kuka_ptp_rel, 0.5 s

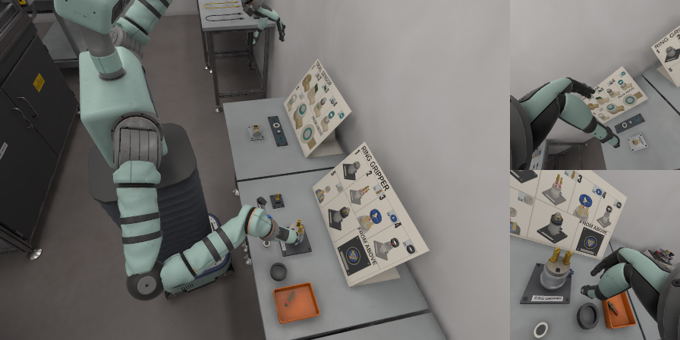R joints -21 53 8 122 45 -73 87, 343 -459 148, 21 16 -96, 75 -66 5, 14, tips 13 21 105, 13 58 105, 5 37 63. L joints 122 48 -84 93 121 -98 102, 476 38 545, 0 0 -100, -100 0 0, 81, tips 13 10 103, 18 -89 104, 3 -90 105. Torso joints 417. Base. Camera 88 -750 960, 26 57 -78, 92 -39 2

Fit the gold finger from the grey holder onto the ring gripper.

R: PTP_REL {A1 17.77, A2 -3.14, A3 -16.79, A4 4.65, A5 1.17, A6 -19.27, A7 2.82}
R: GRIP(13.1)
L: PTP_REL {A1 0.06, A2 -0.01, A3 -0.01, A4 0.05, A5 0.03, A6 -0.02, A7 0.08}
